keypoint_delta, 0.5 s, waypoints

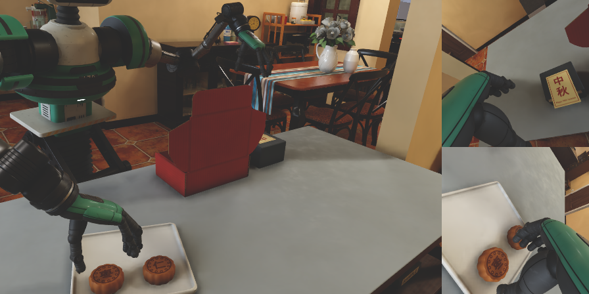R -181 431 512, 11 98 -14, 79 0 62, 71, tips 15 4 124, 21 90 126, 4 90 126, -12 90 122, -27 88 109. L 118 226 1267, 0 100 0, -81 0 59, 96, tips 15 12 123, 21 -106 124, 4 -106 125, -13 -107 122, -28 -104 102. Base. Camera 503, 2 38 92, 100 -6 0

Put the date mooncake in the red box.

R500548502497500497503500503t500498500i500502500m500502500r500502500l499504498 L500500500 B500500500
